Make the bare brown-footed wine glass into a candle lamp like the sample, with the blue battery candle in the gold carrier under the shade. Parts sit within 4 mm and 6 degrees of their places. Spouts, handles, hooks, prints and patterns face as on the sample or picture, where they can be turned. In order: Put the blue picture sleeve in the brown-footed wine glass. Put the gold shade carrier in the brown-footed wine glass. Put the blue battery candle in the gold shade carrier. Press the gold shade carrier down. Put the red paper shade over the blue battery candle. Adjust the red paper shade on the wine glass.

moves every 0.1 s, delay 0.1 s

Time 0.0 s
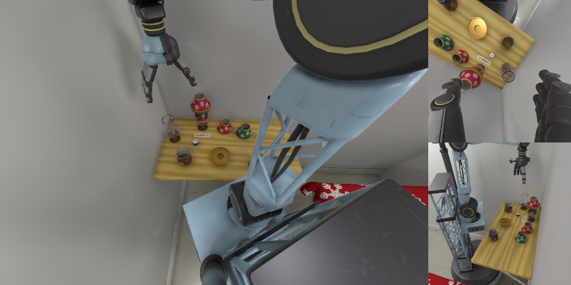C556 R457583371499600500410499456152t500408676i530590678m500590678r470590678e529502281 E475555

hold
E507501
E526503
E553506
E583510
E612513
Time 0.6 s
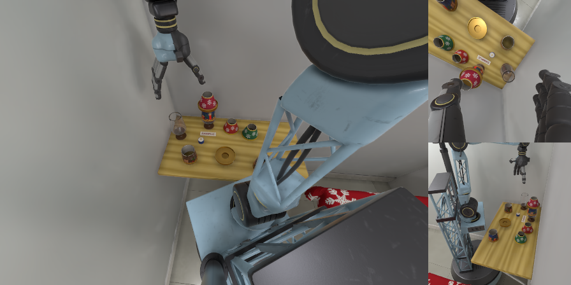C556 R470583375499600500406499465152t500408676i530590678m500590678r470590678e534502278 E480555

E635516
E652518
E661520
E663520
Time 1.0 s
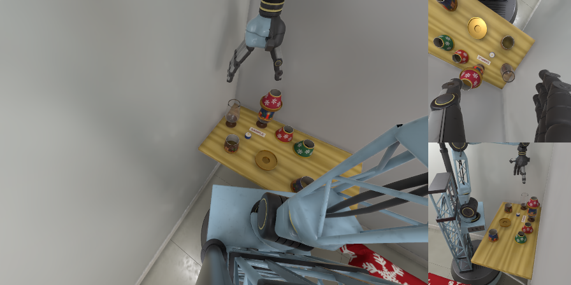C560 R550582371499600500402499518152t500408676i530590678m500590678r470590678e555500256 E511559

E656519
E642517
E620514
E593511
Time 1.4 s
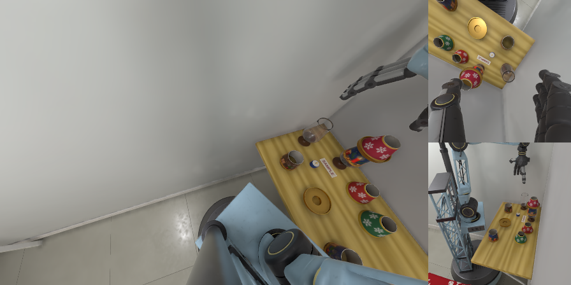C565 R628580310500600501435499576152t500408676i530590678m500590678r470590678e559499217 E550564

E561507
hold
hold
hold
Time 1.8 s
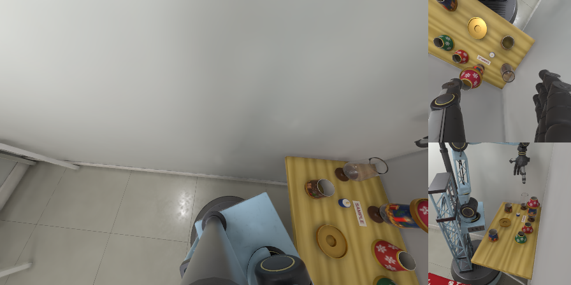C567 R647579265500600501463499593152t500408676i530590678m500590678r470590678e551498200 E569566

hold
hold
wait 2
E492498
E471491
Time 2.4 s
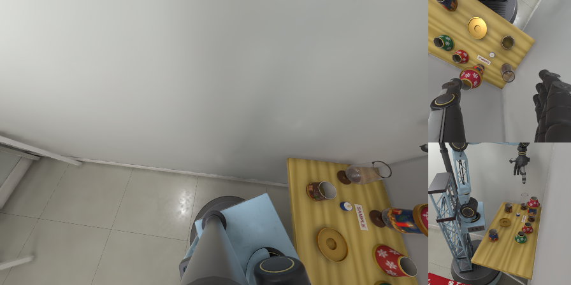C567 R647579263500600501465499594152t500408676i530590678m500590678r470590678e551498200 E570566

E440482
E406472
E379464
E363459
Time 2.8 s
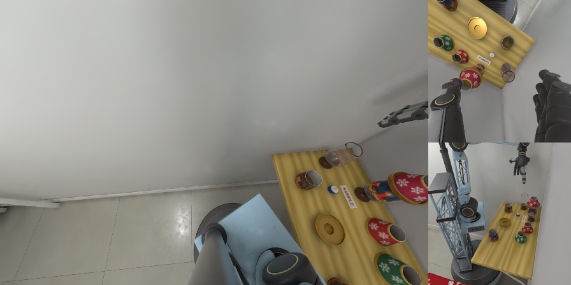C562 R633581300500600501441499581152t500408676i530590678m500590678r470590678e558499213 E554561

E361458
E372461
E395468
E428478
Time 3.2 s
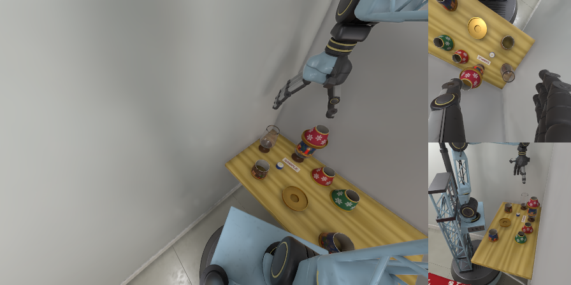C552 R573584359499600500406499534152t500408676i530590678m500590678r470590678e558503244 E521551

hold
hold
hold
hold
